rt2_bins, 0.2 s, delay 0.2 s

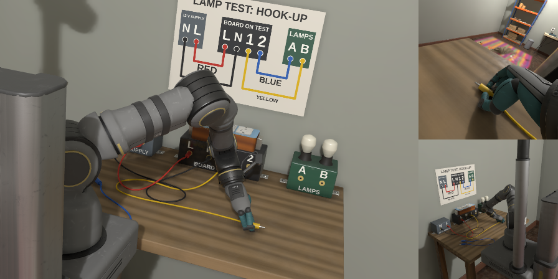R 400 -299 -1, 13 -45 -88, -98 -22 -3, 4, tips 14 26 91, 15 49 92, 5 36 62. Base. Camera -638 -376 596, 92 19 -35, 25 -96 13

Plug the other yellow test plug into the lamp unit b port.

0 128 128 128 128 128 128 255 128 128 128 128 128 128 128 128 127 128 128 128
